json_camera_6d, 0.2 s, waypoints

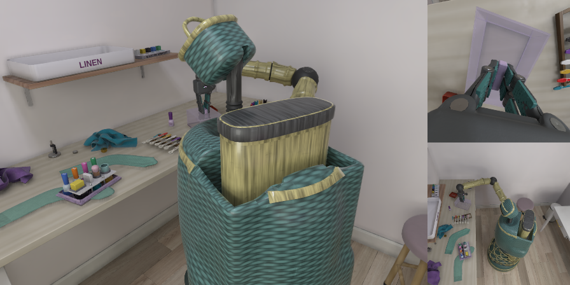R -49 -169 1557, 4 91 42, -90 21 -37, 16. Base. Camera 597, -4 -91 -42
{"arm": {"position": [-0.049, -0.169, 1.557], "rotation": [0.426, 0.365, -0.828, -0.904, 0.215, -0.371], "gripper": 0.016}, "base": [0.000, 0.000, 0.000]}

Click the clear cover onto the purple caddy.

{"arm": {"position": [-0.055, -0.174, 1.547], "rotation": [0.414, 0.367, -0.833, -0.909, 0.210, -0.360], "gripper": 0.007}, "base": [0.000, 0.000, 0.000]}
